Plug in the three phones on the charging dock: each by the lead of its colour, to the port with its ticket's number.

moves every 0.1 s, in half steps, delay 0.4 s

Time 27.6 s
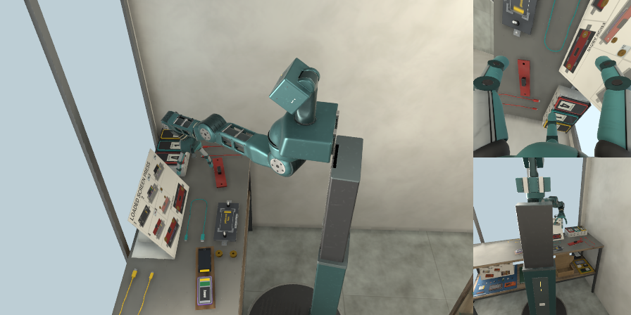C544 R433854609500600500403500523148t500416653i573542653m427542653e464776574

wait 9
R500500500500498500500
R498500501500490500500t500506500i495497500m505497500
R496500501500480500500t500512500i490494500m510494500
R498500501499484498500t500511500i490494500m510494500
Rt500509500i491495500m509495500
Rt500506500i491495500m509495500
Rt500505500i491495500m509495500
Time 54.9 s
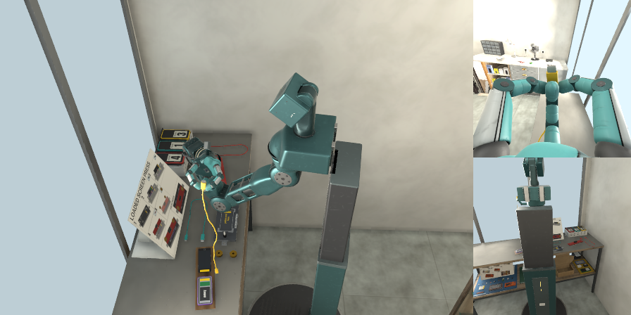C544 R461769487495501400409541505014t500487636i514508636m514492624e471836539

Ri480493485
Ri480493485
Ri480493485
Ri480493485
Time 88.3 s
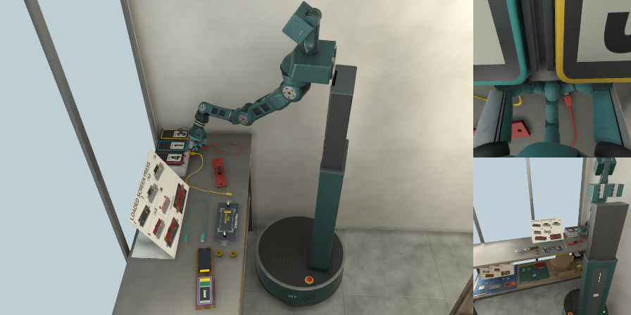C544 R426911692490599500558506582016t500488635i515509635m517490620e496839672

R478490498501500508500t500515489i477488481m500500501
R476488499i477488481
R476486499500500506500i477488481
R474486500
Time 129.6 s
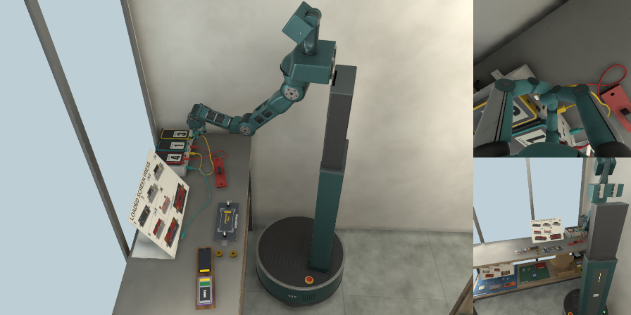C544 R428897703503600508547506412009t500488636i489494626m488507636e496843660

R482500499503498501500m516490488
R480500499m516490488
R483500500
R487500501
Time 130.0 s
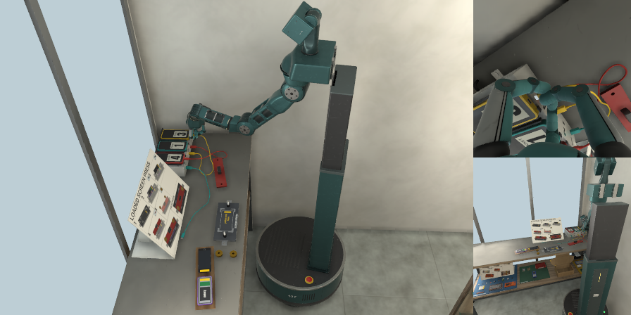C544 R427897703503600508547505412009t500488636i489494625m488507636e496843660

R487498501500500504500
R486496502500500506500
R483498500500500506500
R479498502
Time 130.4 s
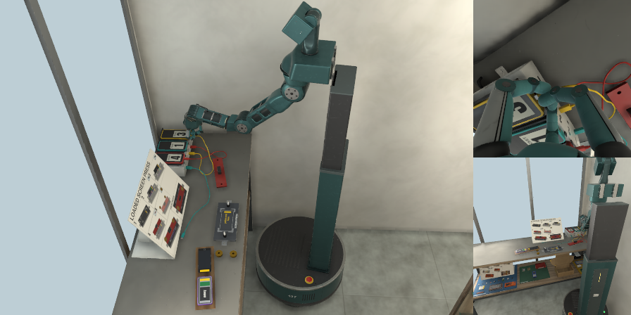C544 R423897703503600509547506412010t500489636i488493624m488507636e493840660

R477496503500500504500
R475496502
hold
R479500502t500513490m517490486
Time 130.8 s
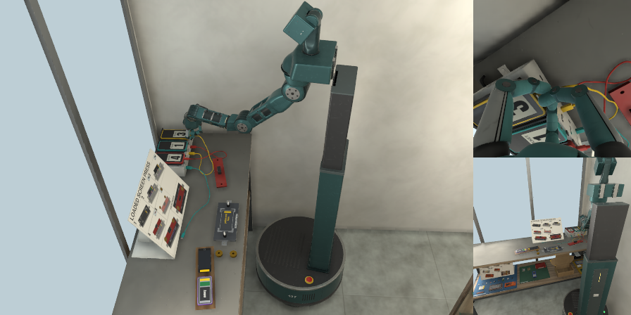C544 R423897703500600509547508412009t500489636i488493624m488507636e492840660

hold
hold
R483500500t500510493m513492490
R487500501t500503498m505497497
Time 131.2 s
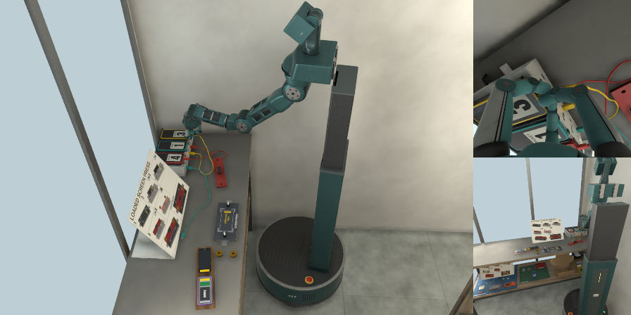C544 R422896703499600508547508412009t500489636i488493624m488507636e491839661

R492500501t500499500m499500500
R498500501500500500500t500499500i501501501
R501500502t500499499i502501500m498501499
R503500501t500498499i503502501m498501499
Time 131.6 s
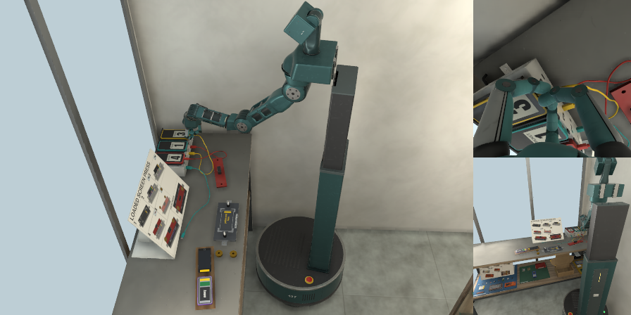C544 R422896703499600508547508412009t500489636i488493624m488507636e492839661

R504498500t500494499i509505503m495503499
R504496500t500490501i520512509m492505500
R506490500t500493501i523513510
R510482498t500499500i519511508m497502501
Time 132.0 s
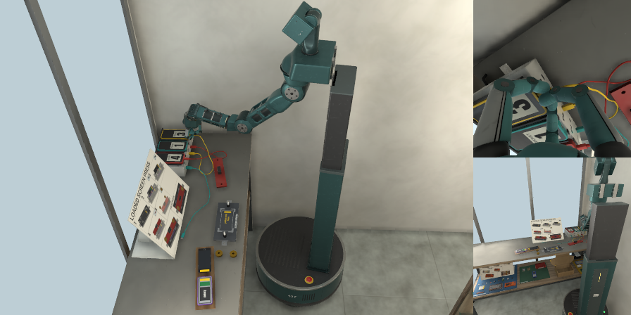C544 R422897704499600508548508412012t500486636i489493624m486508636e493841660

R510472492498506512500t500502500i512507505m502499501
R510464483495512526500m504498501
R510458466491520547500
R509456449485528564500i502501501m502499500
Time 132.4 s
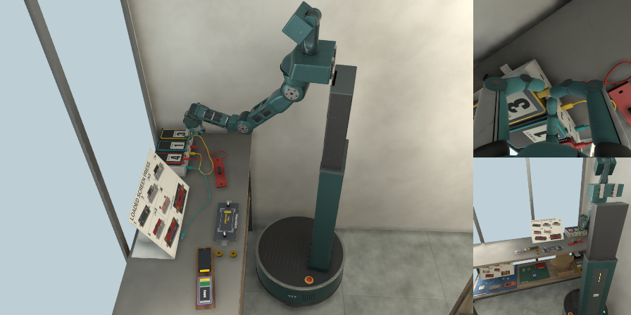C544 R423895703499600508548508412020t500478637i508504633m479512636e494841660

R511454431474532573500
R510452423464534577500
R507458415452534573500
R504466410444532568500
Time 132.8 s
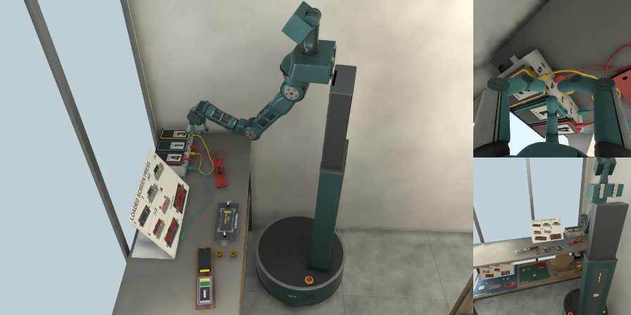C544 R424887698474596505534514407023t500480637i516509636m482510637e502849657

R503472406434530561500
R502476404428530557500
R500480405422528551500
R501484402419524544500
